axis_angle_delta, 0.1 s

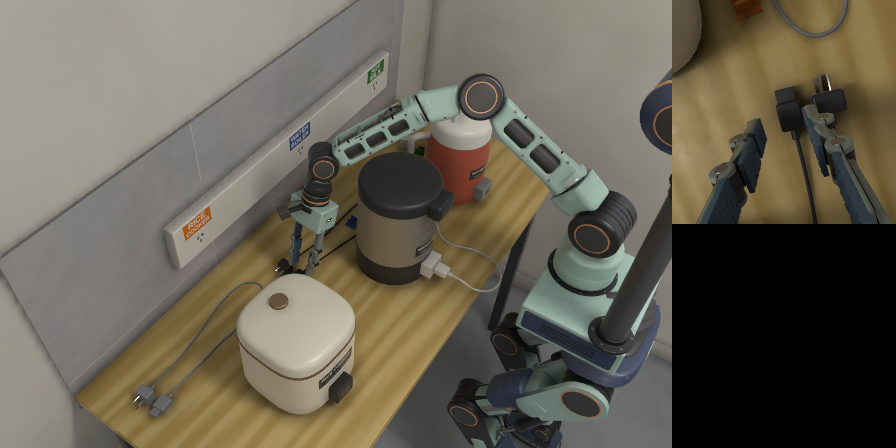R 589 285 63, 3 26 -97, 99 -11 1, 40. Base. Camera -53 1076 1273, 39 -56 -73, -82 -57 1

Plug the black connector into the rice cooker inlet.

position: -0.2 -0.1 -1.3
base: 0.0 0.0 0.0
